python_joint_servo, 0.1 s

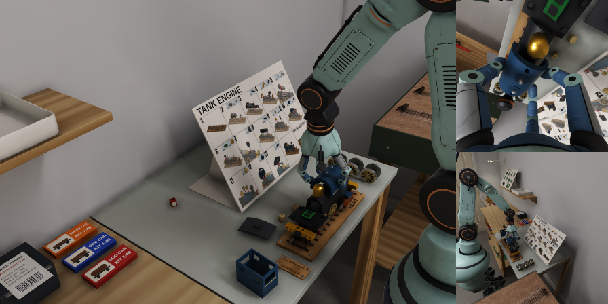R joints 32 0 137 -11 34 1, 225 -204 125, -7 -18 -98, 92 -39 1, 51, tips 0 -55 149, 18 13 146, -19 13 146. Torso joints 243. Base. Camera 191 708 744, 24 -82 -52, -96 -26 -3
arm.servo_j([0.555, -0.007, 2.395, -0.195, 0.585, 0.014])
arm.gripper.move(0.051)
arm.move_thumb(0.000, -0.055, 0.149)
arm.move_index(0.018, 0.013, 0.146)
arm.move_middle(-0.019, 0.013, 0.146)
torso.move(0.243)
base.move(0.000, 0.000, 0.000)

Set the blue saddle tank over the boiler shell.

arm.servo_j([0.554, 0.006, 2.400, -0.200, 0.569, 0.022])
arm.gripper.move(0.036)
arm.move_thumb(0.000, -0.041, 0.148)
arm.move_index(0.016, 0.005, 0.144)
arm.move_middle(-0.019, 0.006, 0.145)
